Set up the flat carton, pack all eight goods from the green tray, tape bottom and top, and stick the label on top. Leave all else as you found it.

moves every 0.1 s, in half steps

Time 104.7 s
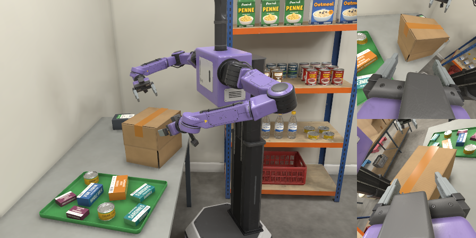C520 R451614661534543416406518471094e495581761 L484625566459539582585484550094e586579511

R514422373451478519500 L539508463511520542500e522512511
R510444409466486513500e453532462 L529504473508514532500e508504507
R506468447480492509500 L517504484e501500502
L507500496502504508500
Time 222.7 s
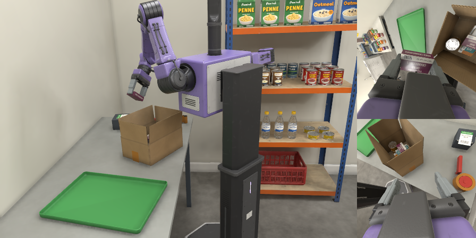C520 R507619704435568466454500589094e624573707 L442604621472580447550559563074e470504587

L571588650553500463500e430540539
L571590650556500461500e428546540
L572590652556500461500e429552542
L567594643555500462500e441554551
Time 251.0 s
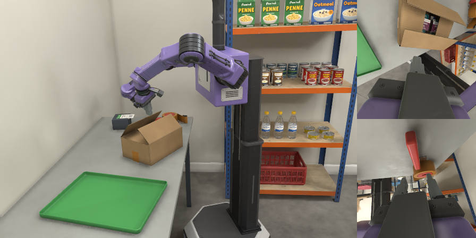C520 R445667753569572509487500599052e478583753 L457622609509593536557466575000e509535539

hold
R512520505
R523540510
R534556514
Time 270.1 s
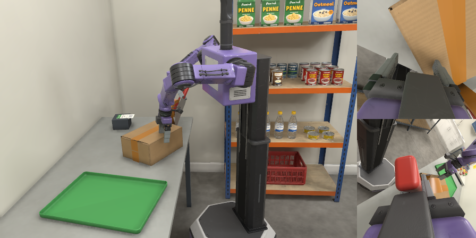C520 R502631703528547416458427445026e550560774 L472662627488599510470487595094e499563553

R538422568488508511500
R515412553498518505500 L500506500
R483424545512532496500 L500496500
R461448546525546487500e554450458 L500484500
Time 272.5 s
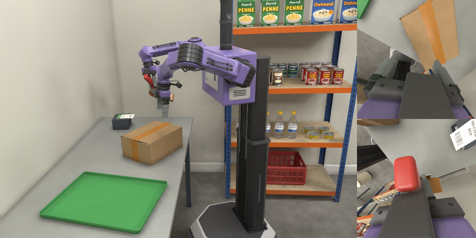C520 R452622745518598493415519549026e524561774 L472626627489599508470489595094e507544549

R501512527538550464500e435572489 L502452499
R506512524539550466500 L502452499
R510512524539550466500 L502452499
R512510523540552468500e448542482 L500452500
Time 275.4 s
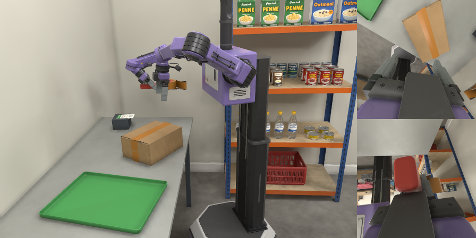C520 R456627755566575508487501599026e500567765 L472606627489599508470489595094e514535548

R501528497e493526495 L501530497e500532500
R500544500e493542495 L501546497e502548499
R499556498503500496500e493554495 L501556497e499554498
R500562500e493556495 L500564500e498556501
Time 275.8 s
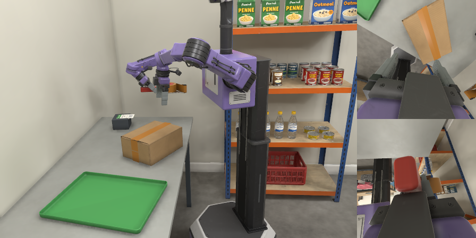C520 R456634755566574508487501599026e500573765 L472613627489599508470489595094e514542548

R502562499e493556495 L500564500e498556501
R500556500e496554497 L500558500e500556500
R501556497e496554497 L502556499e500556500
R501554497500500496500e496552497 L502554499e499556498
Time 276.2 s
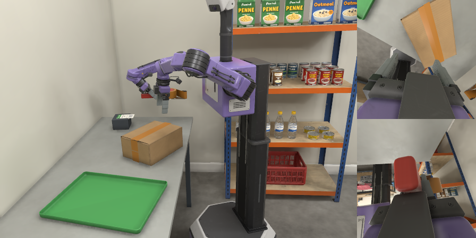C520 R456644755567574509487500599026e500583765 L472623627489599508470489595094e513551548

R501550497e496550497 L501552497e500552500
R500546500e496548497 L501550497e500552500
R500546500e499546498 L502548499e502550499
R500550500e499548498 L502550499e500552500
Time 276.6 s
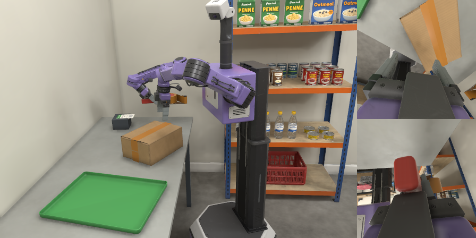C520 R456653755567574508487501599026e499592765 L472632627489599508470489595094e513560548

R502550499e499548498 L502550499e500552500
R501550497e497548499 L500550500e500552500
R499548498e499546498 L500550500e500552500
R499542498e499544498 L500544500e502550499
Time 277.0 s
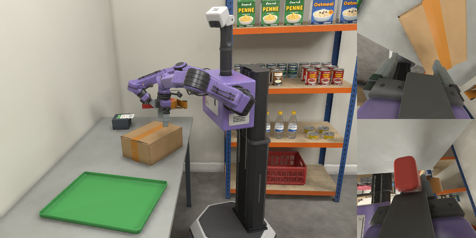C520 R456662755567574508487501599026e499601765 L472641627489599508470489595094e513569548

R500532500e499536498 L502534499e504542500
hold
hold
hold
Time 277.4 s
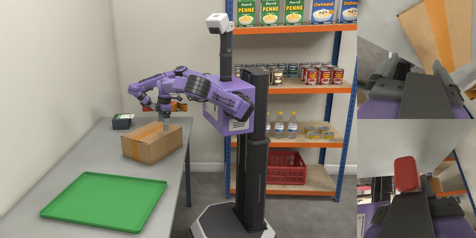C520 R456666755567574508487501599026e499606765 L472645627489599508470489595094e514575548

hold
hold
hold
R500524500503500496500
R500548500e488506490
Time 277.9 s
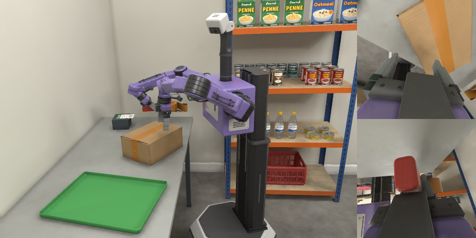C520 R456666755567574508487501599026e499606765 L472645627489599508470489595094e514574548

R498568501e482510487
R496572502e479514486
R498566501e482516487
R500560500e485516488
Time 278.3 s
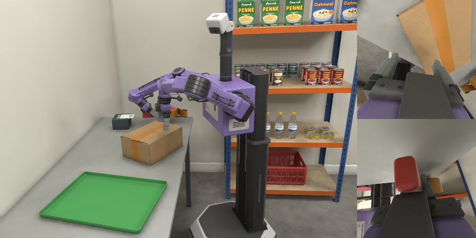C520 R456679755568573509487500599026e496609763 L472645627489599508470489595094e514574548

R500550500e485512490
R502542499e486512491
R502530499e489508492
R502520499e492504493
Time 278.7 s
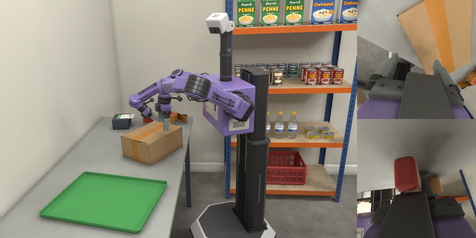C520 R456687755567573509487500599026e494612761 L472645627489599508470489595094e514575548

R500510500
R500506500503502501525
R500504500
R502502499501500502500
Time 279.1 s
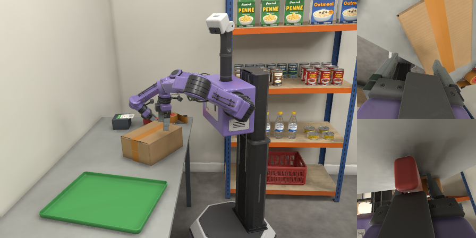C520 R456689755568573509488499599051e493612761 L472645627489599508470489595094e514575548

hold
hold
R500500500
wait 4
R501500502
hold
hold
R487464498 L514492493
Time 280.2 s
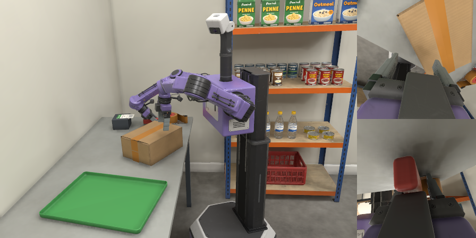C520 R456689755568573509487499599051e493612761 L472645627489599508470489595094e514575548

R477426490 L529484487
R478394467503504501500 L540476481
R496386441504508500500 L543472479
R518392414506512499500e508432498 L543472479
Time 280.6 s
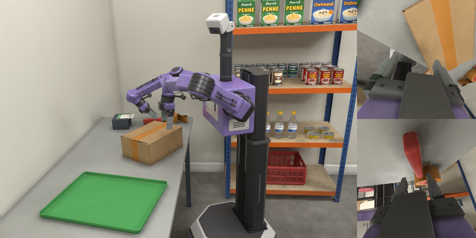C520 R453675751567573509489498599051e493606761 L477642624488599508470488595094e518572544

R533398396508514498500e510416493 L543472479e532490474
R546402385510516497500e511412487 L542474480
R552402384510518497500e513420486 L543474479
R557402386508516498500e518428486 L543474479
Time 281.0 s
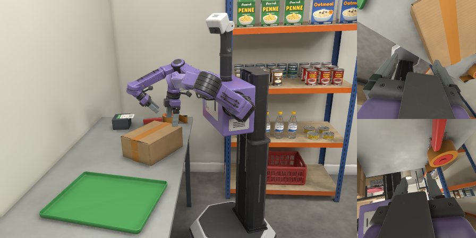C520 R459658733568573507498493600051e496593759 L485637621488599508470488595094e524571540

R562400390505514497500e519430485 L544474481
R570400397505510497500e527432488 L543474482
R576396403e531432486 L542474480
R585396412499502498500e539436488 L542474480
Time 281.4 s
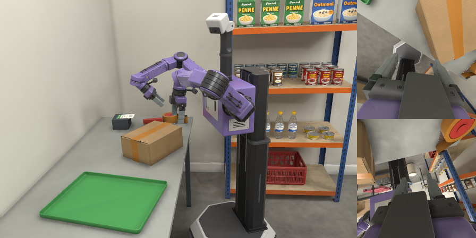C520 R470641715569572505504490599051e500581757 L492633617488599508470489595094e530569535

R591394420496496497500e544442493 L542474480
R600394431495492498500e552446495 L543474482
R602394441493488499500e548468506 L544474481
R606394448490486498500e537498519 L543474482
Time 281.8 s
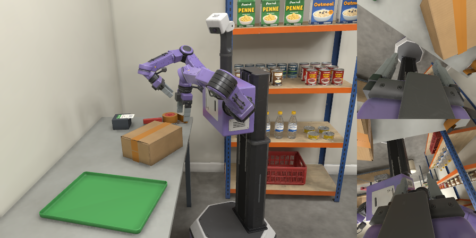C520 R485623702568573506500492600051e508572757 L499628614488599508470488595094e537569532

R608396452490484498500e520520525 L542474480
R605400456490484498500e509520518 L540476481
R598408459492484498500e504508507 L536478483
R573432471495488498500e503500501 L527484488
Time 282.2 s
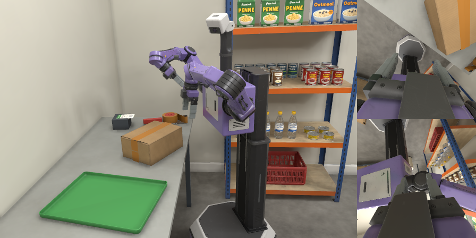C520 R503606694567574508491498600051e511574760 L506624611488599508470488595094e544569528

R543460484496492497500e497500499 L516490492
R517484493
hold
hold
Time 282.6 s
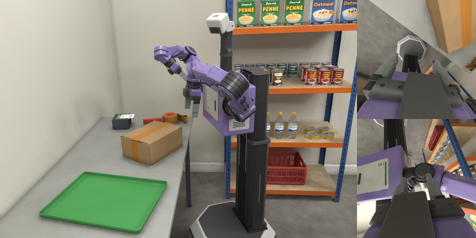C520 R508600692567573509487499599051e511574760 L508623610488599508470489595094e546569527

hold
hold
hold
hold
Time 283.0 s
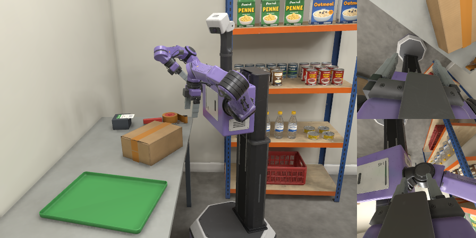C520 R509600692568573509487499599051e511574760 L508623609489599508470489595094e546569527

L499500503
L499500503
hold
hold
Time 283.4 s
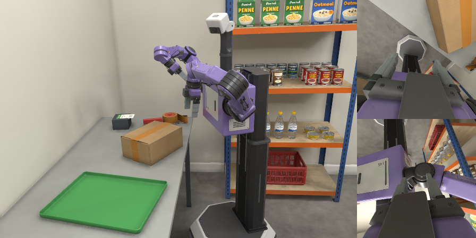C520 R508600692568573509487499599051e511574760 L508623610489599508470489595094e546569527

hold
B500500497
B500500491
B501500483
B501500475
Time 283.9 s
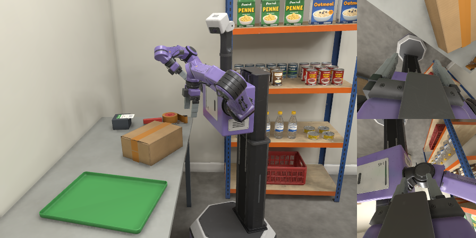C520 R509600693568573508489499599051e513574761 L507623611489599509472489595094e543569528

B501500469
L498500501 B501500462
B502500456
R501500502500502500500 B502500449
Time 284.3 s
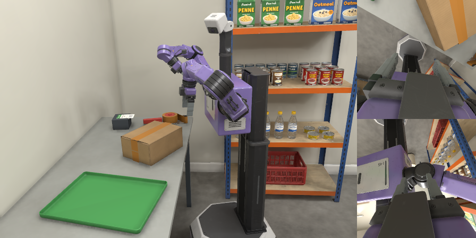C520 R514600699568573501499499600051e524574766 L503623617490599510482489598094e530569531

R501500502 B503500444
B503500438
B503500433
B502500428
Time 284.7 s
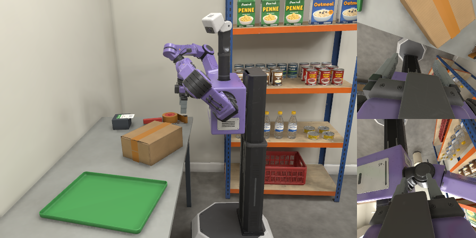C520 R522600707567573489517499599051e544575772 L498623629492599511499489599094e510569539

L501500502500502500500 B503500424
B503500420
B504500417
B503500414
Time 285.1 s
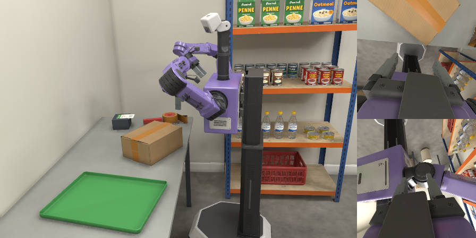C520 R535600716563573475538499593051e571575774 L495623644494599513521489597094e487569554

B504500412
B503500409
B504500408
B504500407
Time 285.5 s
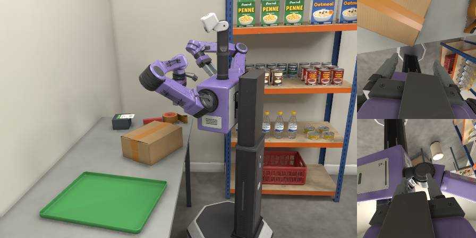C520 R552600722555573460560499580051e601575769 L495623663498599514545489589094e465569577

B504500407
B504500408
R502500499 B503500409
B504500410
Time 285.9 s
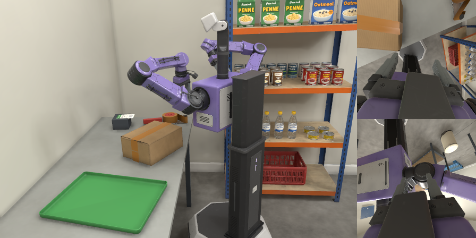C520 R570600723543573447578499563051e629575757 L500623681501599514566489575094e449569605

B503500412
B504500415
B503500418
B504500422
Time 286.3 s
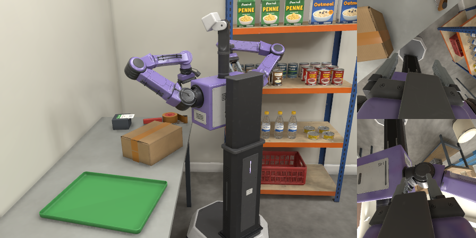C520 R587600720529573438591499542051e652575739 L508623696505599513581489557094e441569635

B503500426
B503500431
B502500436
B503500442
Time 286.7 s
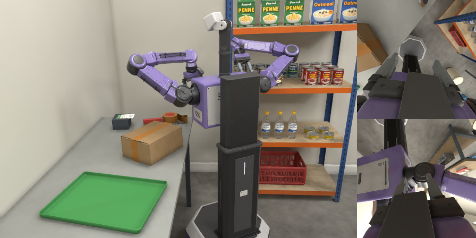C520 R600601715517573434597499524051e667575721 L518623706507599512591489540094e440569660

B502500448
R498500501 B502500454
B502500460
L499498498 B502500467
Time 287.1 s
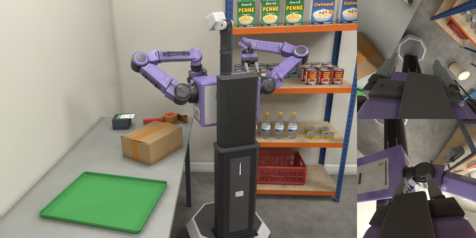C520 R608601710508573432599499510051e675575707 L526623712509599511596489527094e442569676

B501500473
B501500480
L499500498500498500500 B501500488
R498498501 B501500494
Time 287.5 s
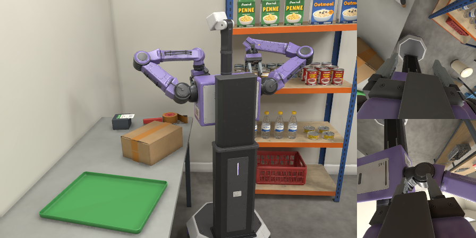C520 R611601708503573432600499504051e678575700 L529623715509599511597489522094e444569684

B506500491
L497500499 B517500478
L499500503 B530499460
R502502508 B542498443
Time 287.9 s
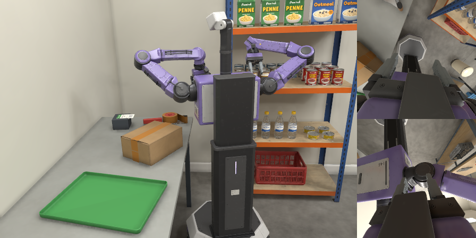C520 R613600710500573432600499499051e680574700 L531623721510599511598488517094e445569695

B550497431
B556496426
L503500501500502500500 B558496423
B557496425
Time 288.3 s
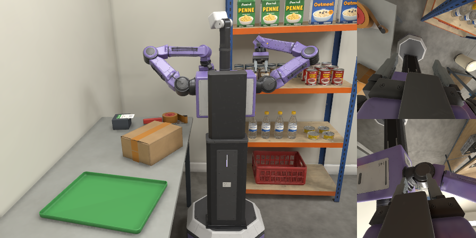C520 R623600721487573433598499479051e686574697 L545623748512599508599489497094e455569739

L502500499 B552496431
B545497441
B534498456
B522499473
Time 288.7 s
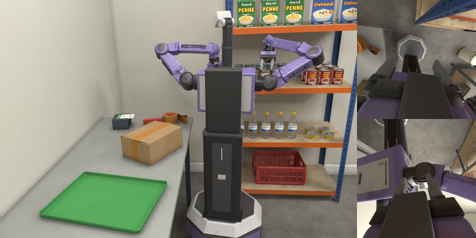C520 R633601729475573436593499463051e691575694 L561623769513599505597489480094e470569775

B509499488
R494498494 L494498494502498499500
hold
hold
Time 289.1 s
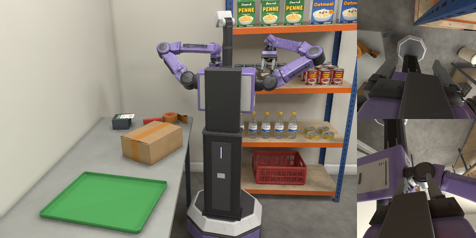C520 R633600729474573437592499461051e691574693 L562623770513599506597489479094e472569778

hold
L494502506497504499460 B500500500
L457510521487518498460
L411518541474536493460
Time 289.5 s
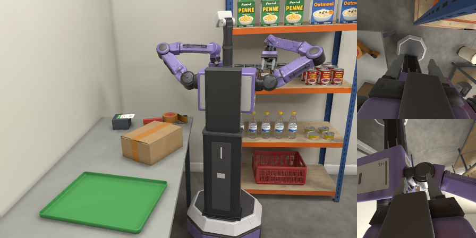C520 R634600729474573437592499461051e691574693 L561623771513599504596488476054e470571778

L376526557466550491483
L362530564461556491500
L360530565461558491500
L362528564461558491500
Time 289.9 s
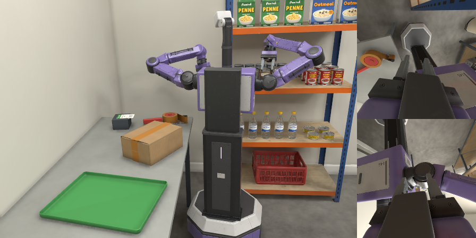C520 R633600729474573437592499461051e691575693 L539628781517596478584475452037e451593772

L362526564461558491500
L365526562464556492500
L389522552472546494500
L422516537480532497500
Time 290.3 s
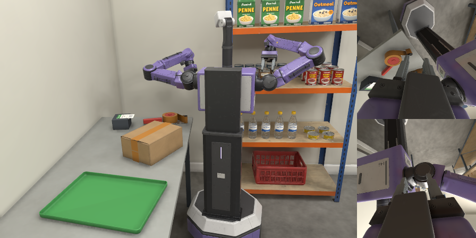C520 R633600729474573437592499461051e691575693 L517632792511588454564458436037e446603767

L448508525486524499500
L458506520488518499500
L458506520490518498500
L458508520490518498500
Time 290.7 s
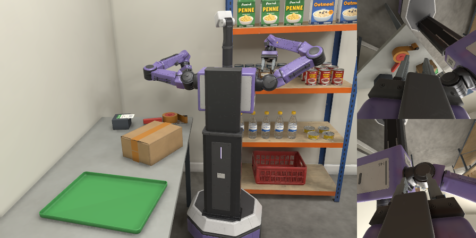C520 R633600729474573437592499461051e691574693 L508633796506584446555452432037e447603767

L453508523487520498500
L445510525485522497500
L433510527485524497500
L426510528484526495500
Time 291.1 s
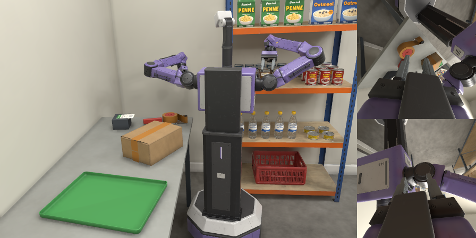C520 R633600729474573437592499461051e691574693 L500635800501579438545445430037e448596768

L413514528482530496500
L389520529476538493500
L363524527473544492500
L345526519470546491500
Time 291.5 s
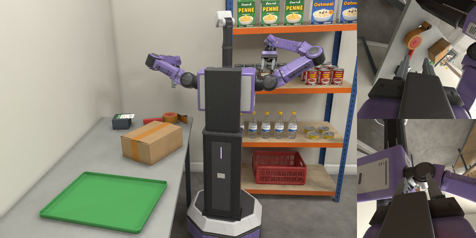C520 R633600729474573437592499461051e691574693 L482638805491570429528434430037e454582769

L338528506474544489500
L339530490477542490500
L341532478480538488500
L344532462483532489500
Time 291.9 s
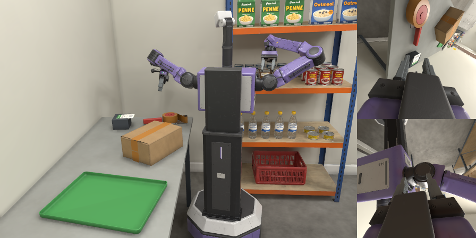C520 R633600729474573437592499461051e691574693 L455643805478561424507423437037e456579770

L352532452485526488500e467522463
L365530445487522489500e481502469
L373530445488520490500e499484480
L373530443491522491500e508476489
